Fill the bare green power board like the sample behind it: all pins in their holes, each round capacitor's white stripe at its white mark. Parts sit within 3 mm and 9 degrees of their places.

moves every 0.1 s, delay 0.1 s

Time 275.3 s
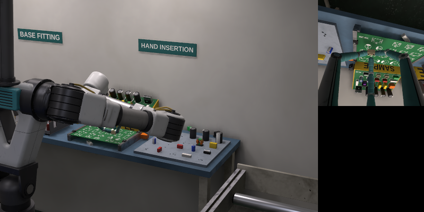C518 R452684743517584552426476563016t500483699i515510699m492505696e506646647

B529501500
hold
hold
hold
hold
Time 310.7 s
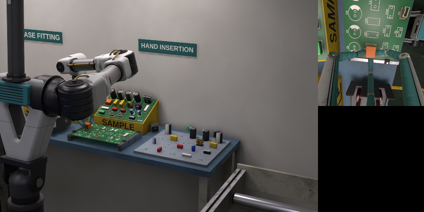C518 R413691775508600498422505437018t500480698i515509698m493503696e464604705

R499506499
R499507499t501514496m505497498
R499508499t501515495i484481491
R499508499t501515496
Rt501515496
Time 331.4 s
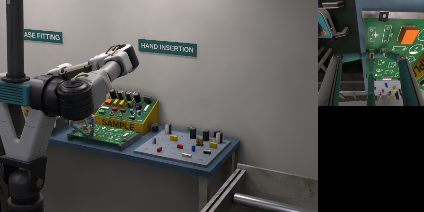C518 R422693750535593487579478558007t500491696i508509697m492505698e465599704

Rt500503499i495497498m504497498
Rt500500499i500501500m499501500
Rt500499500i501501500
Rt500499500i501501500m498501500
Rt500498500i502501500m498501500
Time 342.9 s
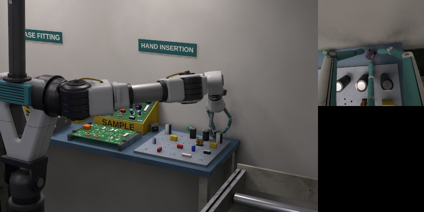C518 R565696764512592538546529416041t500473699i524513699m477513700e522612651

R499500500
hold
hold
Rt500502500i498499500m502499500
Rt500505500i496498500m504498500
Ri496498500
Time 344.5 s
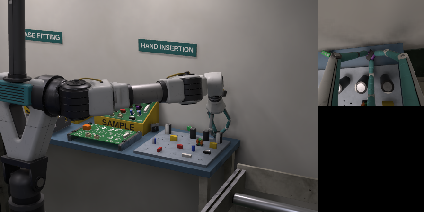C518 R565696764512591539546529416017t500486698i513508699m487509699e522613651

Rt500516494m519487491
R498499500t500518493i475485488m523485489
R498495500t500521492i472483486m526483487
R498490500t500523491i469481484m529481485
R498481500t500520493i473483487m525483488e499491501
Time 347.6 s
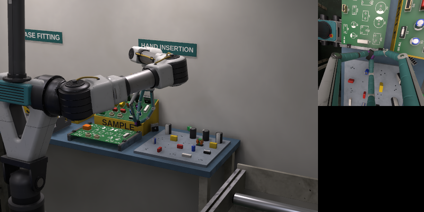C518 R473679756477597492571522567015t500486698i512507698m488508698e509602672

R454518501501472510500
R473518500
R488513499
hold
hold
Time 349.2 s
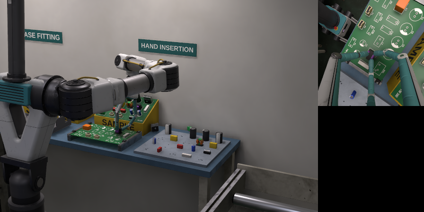C518 R455688756472595485540526588015t500486698i512507698m488508698e503609680

R499505499t501515495i479484489
R499506499
R499506500
R498507500
hold
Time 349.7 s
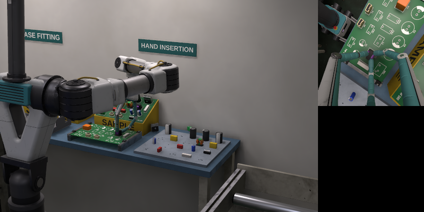C518 R455690756472595485540526588015t500485698i513506698m488507698e503610680

R499505499t501519493i476484487m520487491
Rt501522493i473483486m523485490
Rt501524491i470481484m526483488
Rt501524491
Rt501524491
Rt501524491
R499503499
R499500499t501523492i471482485m524484489
R498499499t500511497i486491494m512492496
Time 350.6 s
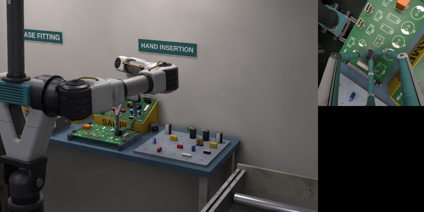C518 R455690756472595485540526588015t500485698i513505698m489506698e503611680

Rt500499500i500500501m500500501
Ri501500500m499500500
Rt500498500i502501500m499501500
Rt500498500i502501499m498501499
Rt500497500i503502500m497502500
Rt500492501i506505501m493504501
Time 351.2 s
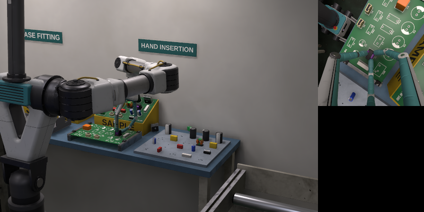C518 R455690756472595485540526588020t500483698i515507698m487508698e503611680

Rt500491502m493504502
Rt500491502m495503501
Rt500497501i502502500
R500494500t500502500e499495501
R502488501
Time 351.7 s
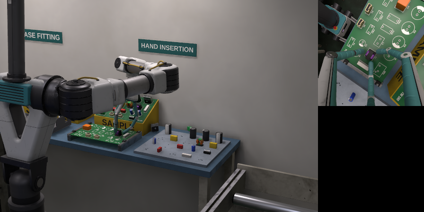C518 R455690756472595485540526588038t500472700i521511699m479512699e503611680

R510480504501500499500
R519474507502500497500
R536475512503499494500t500501500i499500500
R553480516505498491500
R566487518507498488500
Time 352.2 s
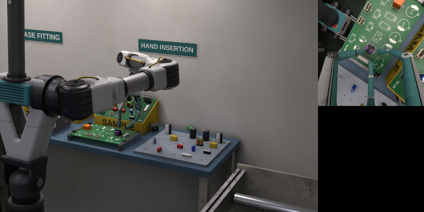C518 R460684758474596486540523588036t500475700i522512699m479512699e504606679

R573492519508499486500e504491494
R576494519508500486500
R576495520507502487500
R575497520506503488500
R571499520505503490500
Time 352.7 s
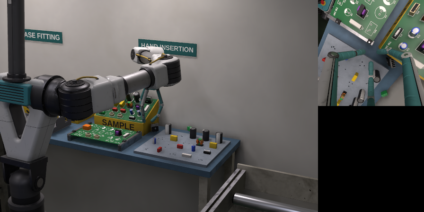C518 R489681766490599495542509590036t500476700i521512699m479512699e505603678

R555505515503503492500
R534512510
R515514504
R505510501501500498500
hold
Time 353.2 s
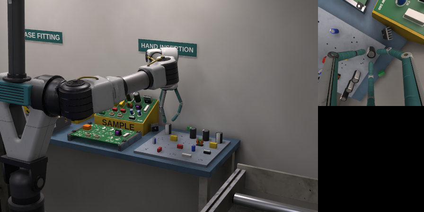C518 R510683772499600499546501589036t500476700i521512699m479512699e502606681

hold
hold
R498507499e498502503
R498513499499499499500
R498516499
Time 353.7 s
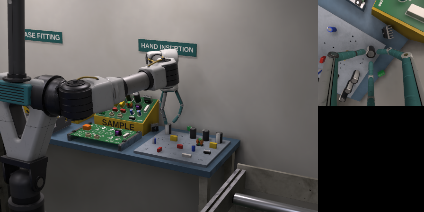C518 R510685773500600500545500589036t500476700i521512699m479512699e503607680

R498514500
R499510500
Rt500503500i498499500m502499500
Rt500505500i497498500m504498500
Rt500505500i497498500
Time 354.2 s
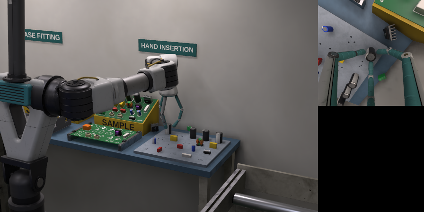C518 R510690773500600499545501589035t500476700i521512699m479512699e502608681

Rt500505500i497498500m504498500
Rt500501500i497498500m504498500
Rt500502500i499499500m501499500
Rt500511496i487492495m513492495
Rt500522492i474485489m525485489
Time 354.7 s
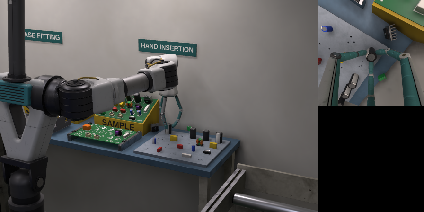C518 R510691773501600499545501590027t500481700i518510700m483510700e502609681

Rt500528489i466480484m533481484
R498498499
R498497499t500525490m532481484
R498492499
R498484499
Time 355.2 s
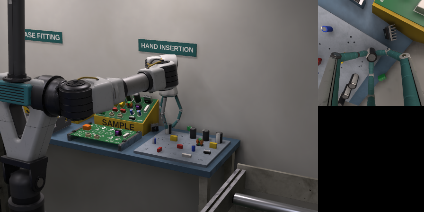C518 R510691773501600499545501590023t500484698i516511699m485510699e502609681

R495469499
R489456499501498500500
R475449500500487500500e496476500
R460451501500475500500e494476501
R442464501500460500500e492483506
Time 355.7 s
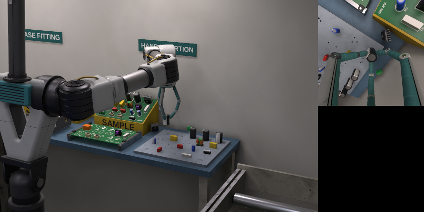C518 R506678773501600500539500592023t500484698i516511699m485510699e503604680

R428477502500451500500e490490508
R419488502500445500500e487496512
R414494502500443501500i468478484e483500517
R412497502500442501500e480502519
R412499502500442501500e476502522
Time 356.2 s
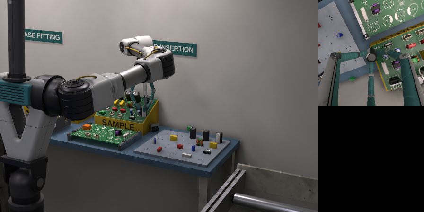C518 R479670774501600500474500597023t500484698i516511699m485510698e499598683

R414502502500441500500e473503523
R419506501500443500500e472506523
R433518501500454500500e475512521
R450529500500468501500
R470533500500483501500
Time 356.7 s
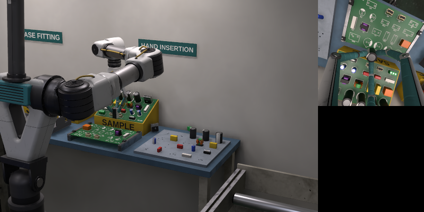C518 R448673775501600500416501555023t500484698i517510699m485510698e489599691

R484530499500492501500
R493519499
hold
hold
R499500500
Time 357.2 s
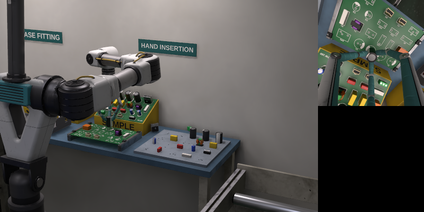C518 R443683775500600500411500545023t500484698i517510699m485510698e487605694

hold
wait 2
R500498499500499500500
R500499499500498500500
R500500499
R500501500t500524491i467478483m532481484
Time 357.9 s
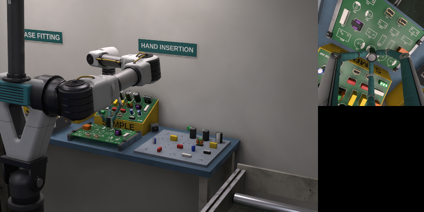C518 R443683775500600500410500545023t500484698i517510699m485510698e487605694

R499502500
R499503500
R499504499
R499504499
R499505499
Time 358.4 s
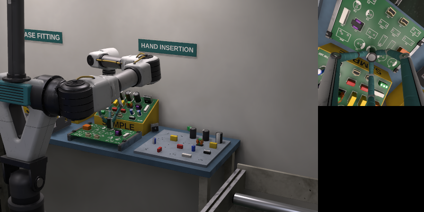C518 R443684775499600500410500544023t500484698i517510699m485510698e487606694

R499505499
R499506499
R499506499
R499505499
hold
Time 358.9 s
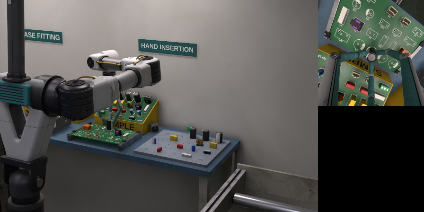C518 R443686775499600500410500544023t500483698i517510699m485510698e487608694

hold
R499501500
R499499500t500518494i475484489m524486490
Rt500506498i491494497m509495497
Rt500499500i501500500m499500500
Rt500499500i501501500m499501500
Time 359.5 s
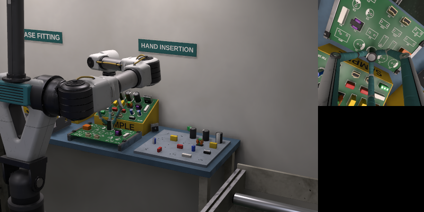C518 R443686775499600500410500544026t500482698i518511699m484510698e487608694

Rt500499500i501501500m499501500
Rt500498500i501501500m498501500
R498499499t500497500i502501500m497501500
Rm498501500
Rt500497500m498501500
Rm498501500
Rt500497501m498501501
Ri501500501
R498497500
R498491500i501500500
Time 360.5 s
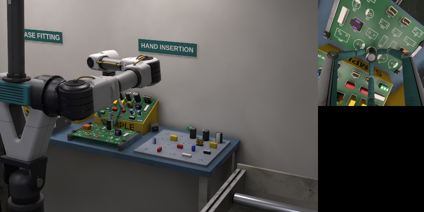C518 R443686775500600500410500544038t500475700i522513700m478513700e487608694

R499483500t500498500i502501500m498500500e499489499
R509474499501501502500
R524468498502503504500
R547470497503505508500
R566475497504507510500
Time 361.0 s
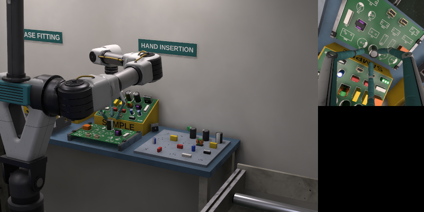C518 R447679775497600501411497545041t500473700i523514700m477513700e488604692

R580481497505508511500e542503464
R585485498506508512500e539506464
R587492501508505513500e535511464
R585501505511502514500e530519467
R579519511514495512500e521527477
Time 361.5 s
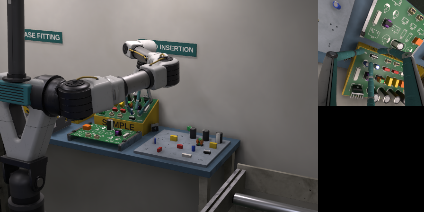C518 R476673775482598509417479552041t500473700i524514700m477513700e504605679

R568534515515489509500e510532489
R547540515513487505500
R527537513510489503500
R511524508
R503512503504497500500
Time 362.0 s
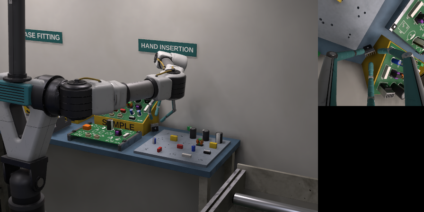C518 R497685781468592521415462537041t500473700i524514700m477513700e509615674

R499503501
hold
hold
R499499500500500500500
R499499499
hold
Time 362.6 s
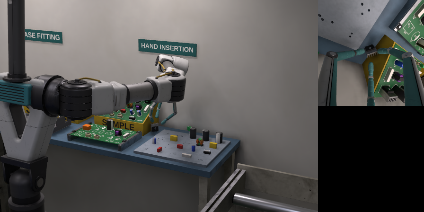C518 R498687782468592523414462534041t500473700i524514700m477513700e509617674

R498500499
R496504500500501499500
R494510501
R491515502500502499500
R491518503
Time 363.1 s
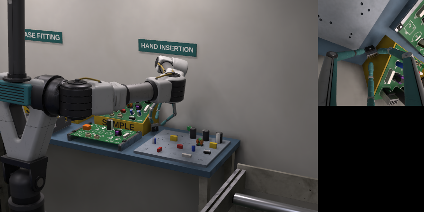C518 R497689782469592523414462535041t500473700i524514700m477513700e509618674

R491517503
R493515503
R495509502
hold
hold
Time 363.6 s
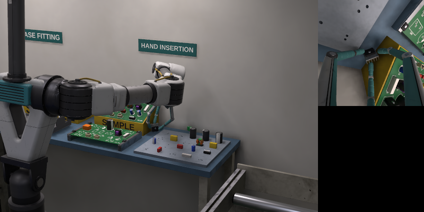C518 R495695784469592523415462536041t500473700i524514700m477513700e507621675

hold
R498499499t500505500i495497500m505498500
hold
Rt500505500i495497500m505498500
Rt500505500i495497500m504497500
Rt500505500i495497500m505497500
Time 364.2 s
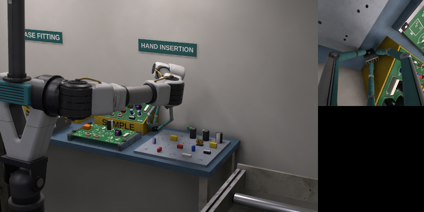C518 R494695784469592523415462536031t500478700i519511700m481511700e507622675

Rt500501500i498499500m501499500
Rt500509497i487493495m514492495
Rt500519493i474486489m527484488
Rt500527489i466482483m536479482
Rt500515495i479493492m527485488
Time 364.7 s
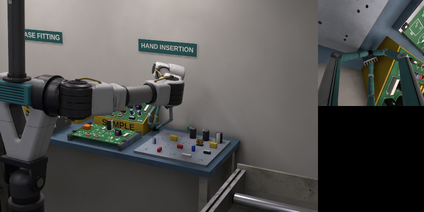C518 R494695784469592523415462536018t500486697i512503698m483510699e507622675

Rt500510497i482499494m527484488
Ri481501494m523483489
R500496498i480502494m526480487
R502493497
R507488493i480503494m526482488
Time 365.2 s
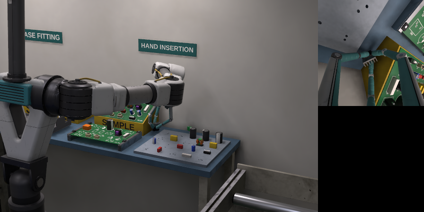C518 R495695784469592523415462536017t500487697i511503697m482510699e507622675

R511483490m525485489e506491494
R512480489
R510478491
R506482493t499508497m529486488
R502488496
